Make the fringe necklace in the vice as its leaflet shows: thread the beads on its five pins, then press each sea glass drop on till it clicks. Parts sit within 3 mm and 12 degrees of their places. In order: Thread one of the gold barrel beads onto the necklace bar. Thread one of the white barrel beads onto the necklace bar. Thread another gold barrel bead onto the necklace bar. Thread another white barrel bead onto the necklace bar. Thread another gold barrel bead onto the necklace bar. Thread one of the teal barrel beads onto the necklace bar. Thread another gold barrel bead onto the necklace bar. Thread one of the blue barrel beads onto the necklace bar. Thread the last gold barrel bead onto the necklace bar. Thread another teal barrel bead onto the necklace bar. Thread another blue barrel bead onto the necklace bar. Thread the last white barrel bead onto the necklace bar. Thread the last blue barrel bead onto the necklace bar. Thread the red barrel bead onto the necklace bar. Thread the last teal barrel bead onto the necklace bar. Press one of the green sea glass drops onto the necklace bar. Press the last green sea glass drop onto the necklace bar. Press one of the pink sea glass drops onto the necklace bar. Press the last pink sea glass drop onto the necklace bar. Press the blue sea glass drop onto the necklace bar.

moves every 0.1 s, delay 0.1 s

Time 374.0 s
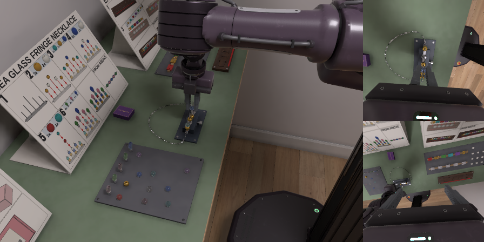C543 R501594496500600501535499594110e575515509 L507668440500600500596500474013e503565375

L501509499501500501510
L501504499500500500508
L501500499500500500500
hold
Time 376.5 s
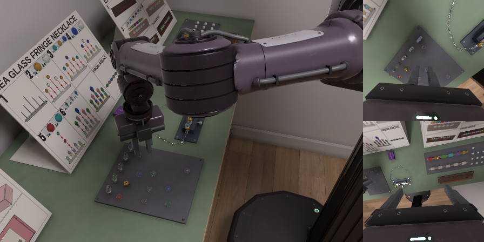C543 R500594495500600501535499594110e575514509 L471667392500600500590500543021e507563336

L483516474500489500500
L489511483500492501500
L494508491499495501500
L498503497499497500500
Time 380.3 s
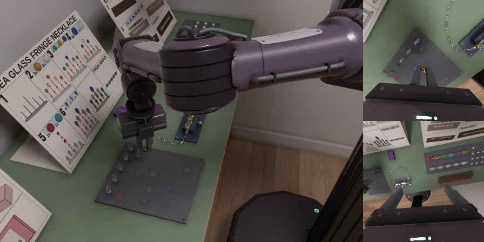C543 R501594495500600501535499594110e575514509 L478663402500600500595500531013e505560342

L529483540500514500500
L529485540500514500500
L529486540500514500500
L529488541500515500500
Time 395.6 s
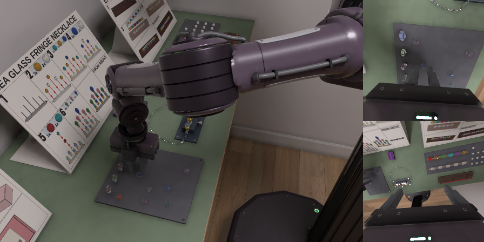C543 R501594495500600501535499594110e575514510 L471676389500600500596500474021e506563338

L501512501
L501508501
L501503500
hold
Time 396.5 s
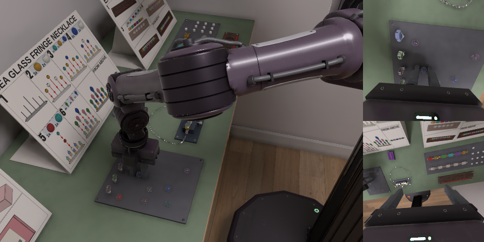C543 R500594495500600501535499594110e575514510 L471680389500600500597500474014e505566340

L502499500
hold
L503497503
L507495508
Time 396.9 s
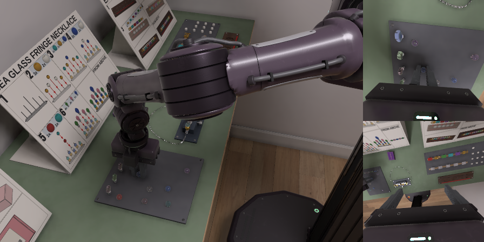C543 R500594495500600501535499594110e575514510 L471680389500600500597500474013e505566340

L514490517
L522485528
L528481536
L530480538e494493521
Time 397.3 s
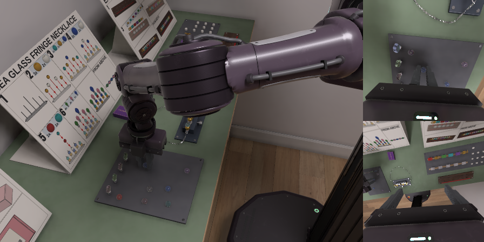C543 R500594495500600501535499594110e575514510 L478675398500600500597500474013e504564343

L531480540
L531480540
L531481539
L531481539
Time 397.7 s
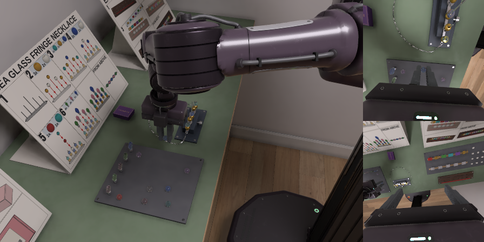C543 R501594495500600501535499594110e575514510 L492667416500600500597500474013e502562353

Re497502498 L529483537e497495533
L525487532
L519492523
L513497515
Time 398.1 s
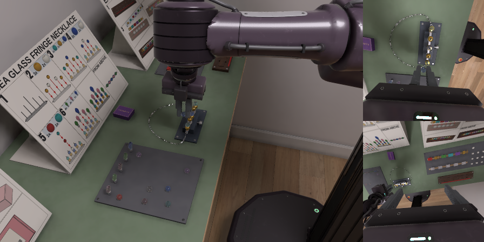C543 R501594496500600501535499594110e575514510 L503660431500600500597500474013e502560365

L507500507
hold
L501499499
hold
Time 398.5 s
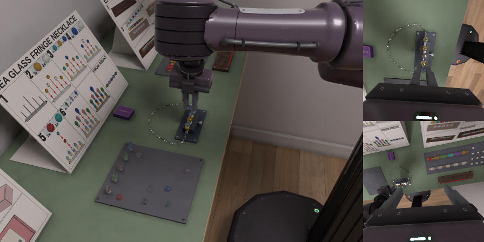C543 R501594496500600501535499594110e575514510 L506660434500600500597500474013e502561367

hold
L500503499500501500500
L500507498
L501508499
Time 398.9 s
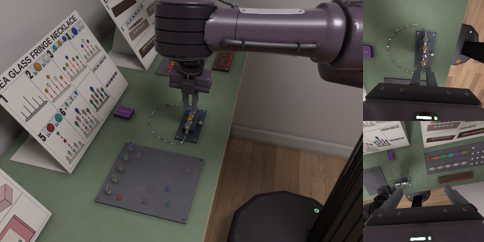C543 R501594496500600501535499594110e575514510 L505661434500600500596500474013e502562367

L501507499500500501500
L501509499
L501510500
L500510499
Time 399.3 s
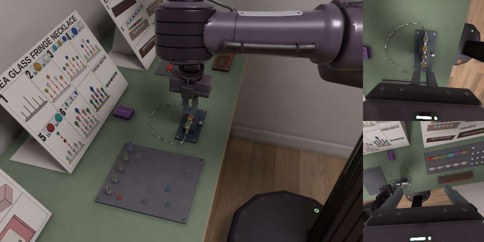C543 R501594496500600501535499594110e575514510 L506665434500600500596500474013e502564368

L500507499500500500510
L500504499500500500508
hold
hold
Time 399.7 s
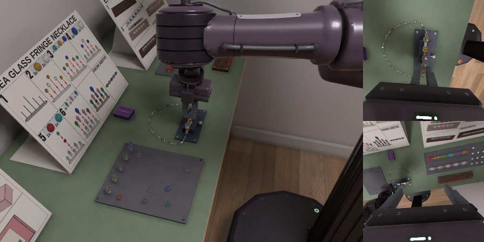C543 R501594496500600501535499594110e575514510 L505668434500600500596500473023e502565368

hold
hold
hold
hold
L501492499
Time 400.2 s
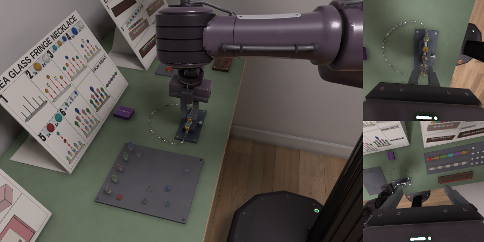C543 R501594496500600501535499594110e575514510 L505668434500600500596500473021e502565368

L500483497
L495476487e499485485
L489475474e500480474
L484484461
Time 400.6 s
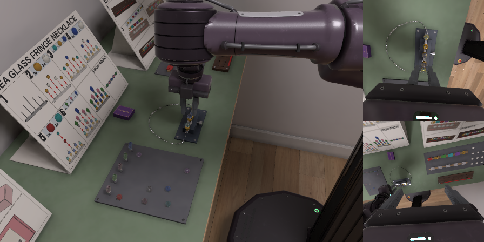C543 R501594496500600500535500594110e575514510 L503661430499600500596501473021e502559361

L480495453
L478505450
L479510451
L480514453
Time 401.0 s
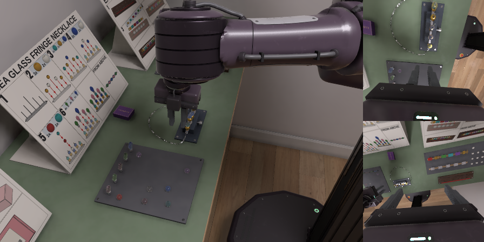C543 R501594495500600501535499594110e575514510 L494660410500600500596500473021e505558342

L480516454e510502471
L480517454
L480518456
L484519461
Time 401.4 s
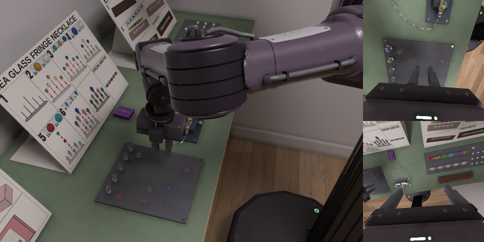C543 R501594495500600501535499594110e575514510 L485667389500600500596500473021e510560329

L487516469
L492512480
L496508490
L499503496
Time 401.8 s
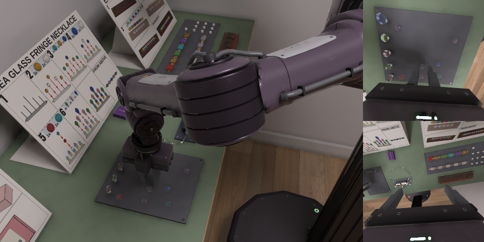C543 R500594495500600501535499594110e575514510 L479674377500600500596500473021e512562325

hold
hold
hold
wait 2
L502499502
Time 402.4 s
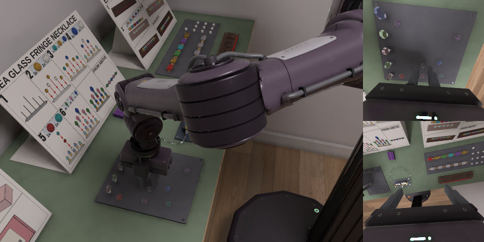C543 R500594495500600501535499594110e575514510 L479675377500600500596500473021e512563325

hold
hold
L501499501
hold
L501500500
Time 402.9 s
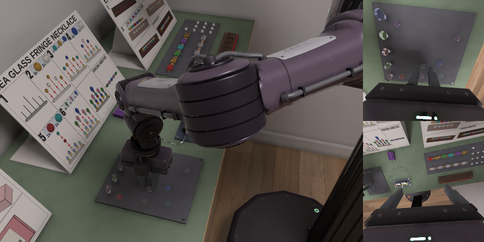C543 R500594495500600501535499594110e575514510 L479675377500600500596500473021e512563325

L501507500
L501513500
L501512500
L501508499
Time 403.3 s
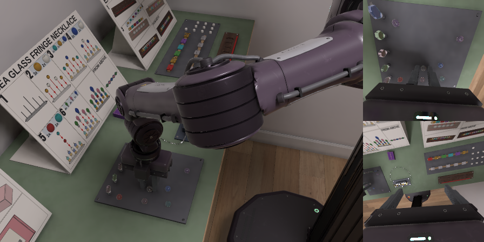C543 R500594495500600501535499594110e575514510 L479679377500600500596500474021e511565327

L501503500
hold
hold
L501499500500500500479
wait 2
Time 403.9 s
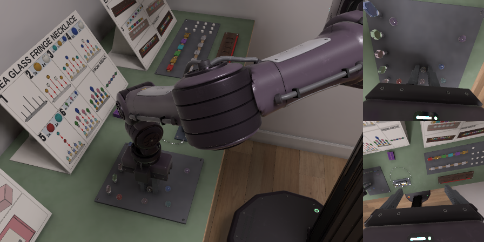C543 R500594495500600501535499594110e575514510 L479680377500600500596500473021e511565327

hold
hold
hold
hold
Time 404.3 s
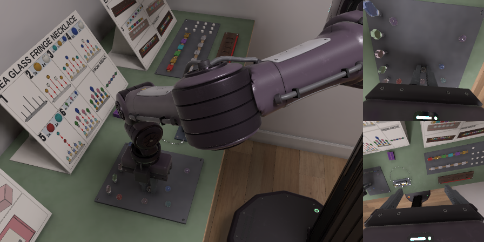C543 R500594495500600501535499594110e575514510 L479680377500600500596500473013e511565327

hold
L503498504
L505495510
L510489521
L515483533
L519480541
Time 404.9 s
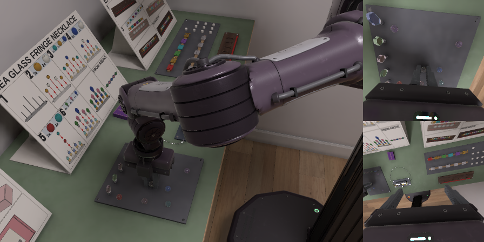C543 R500594495500600501535499594110e575514510 L482677384500600500596500474013e509565330

L521479545
L522479546e488494530
L522479546e488493534
L521479546e489495536
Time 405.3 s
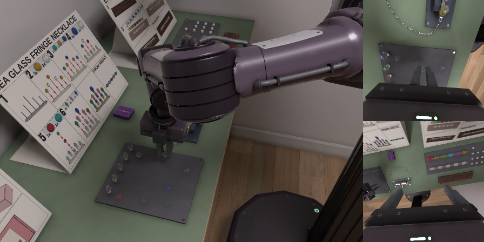C543 R500594495500600501535499594110e575514510 L491668403500600500596500473013e504562342

L521479546e492497537
L522479546e493497538
L522480545e495494540
L520482542e498490541
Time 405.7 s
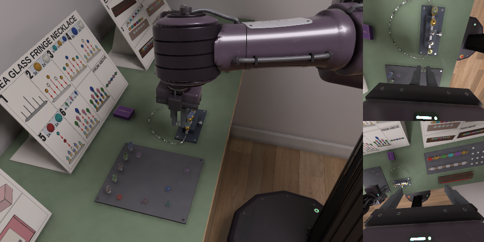C543 R501594495500600501535499594110e575514510 L500659424500600500596500473013e502560359

L518486537e501487540
L514491528e502490530
L508495518
L505499509
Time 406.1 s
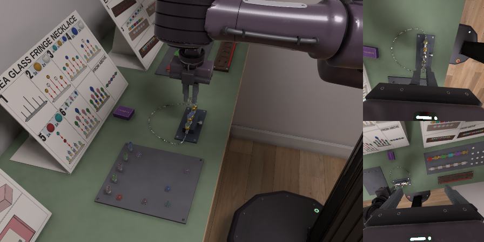C543 R501594496500600500535500594110e575514510 L507654439500600499596500473013e502556372

hold
hold
hold
hold
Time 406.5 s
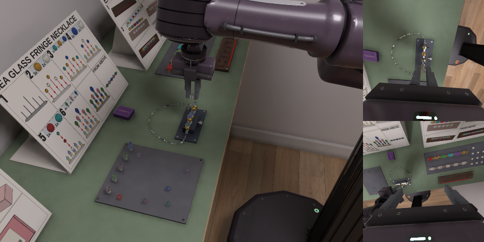C543 R501594496500600501535499594110e575514510 L507654440500600500596500474013e502556373

hold
hold
L500500498
hold
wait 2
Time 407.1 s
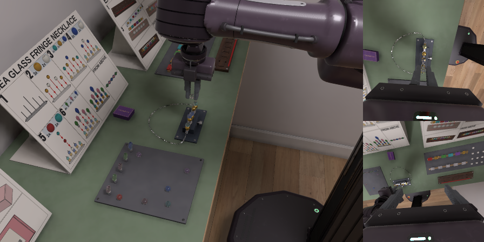C543 R501594496500600501535499594110e575514510 L507654440500600500596500473013e502556372

L501503499500499500500
L501506499
L501507499
L501507499
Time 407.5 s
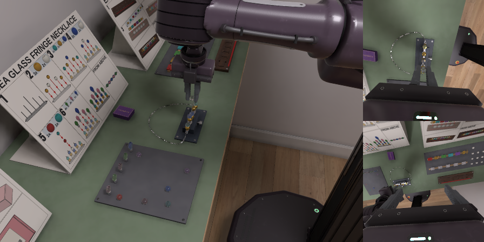C543 R501594496500600501535499594110e575514510 L507657440500600500597500474013e502558373

L501509499
L501511499
L501518499
L501523499
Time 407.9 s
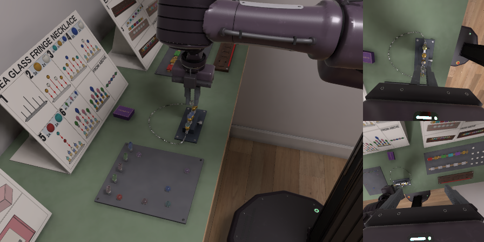C543 R501594496500600501535499594110e575514510 L507663440500600500597500474013e502561374

L501518499
L501510499501500500510
L501504499501500500508
hold
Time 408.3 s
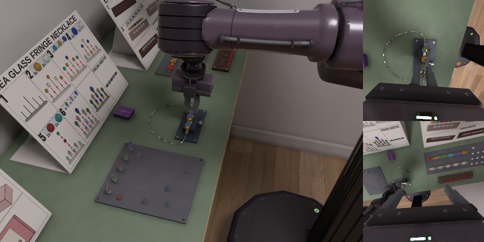C543 R501594496500600501535499594110e575514510 L507668440500600500597500474014e502565374

hold
hold
hold
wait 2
L501493499
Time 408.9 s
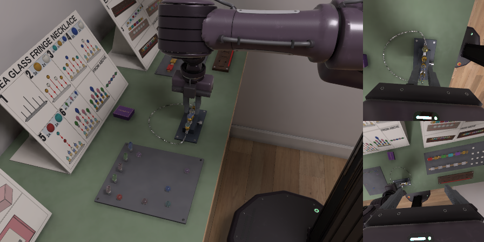C543 R501594496500600501535499594110e575514510 L507668440500600500597500474021e502564374

L500486497
L498478489
L496475479
L493481466e499484468
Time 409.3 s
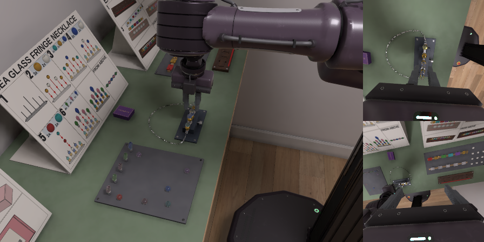C543 R501594496500600500535500594110e575514510 L506661437500600500597500474021e502560368

L490492456
L489501453
L489506452
L488509453
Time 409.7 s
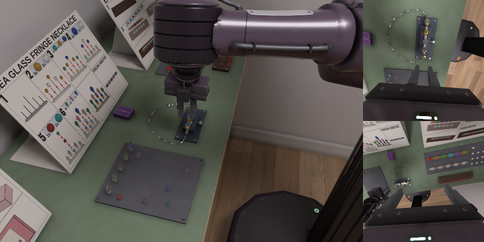C543 R501594495500600501535499594110e575514510 L501659418500600501597500474021e503557349

L489512454e509500466
L490514455e511501466
L489515455e512504469
L490516456e513507471
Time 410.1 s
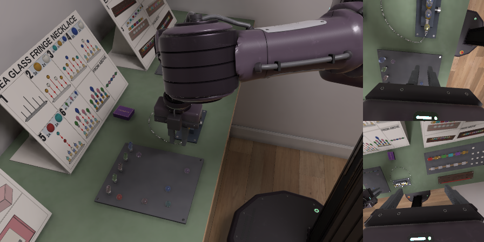C543 R501594495500600501535499594110e575514510 L496665398500600501597500474021e508558332

L490516459e514514471
L492516465e513514476
L494514473
L496511483
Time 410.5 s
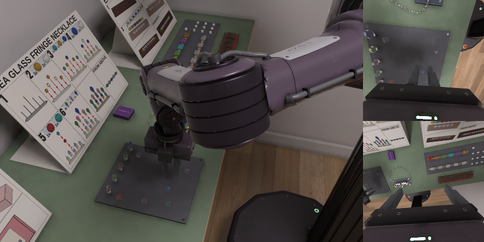C543 R500594495500600501535499594110e575514510 L492672381500600501597500474021e514562321

L499507491
L500503497
L501500499
hold
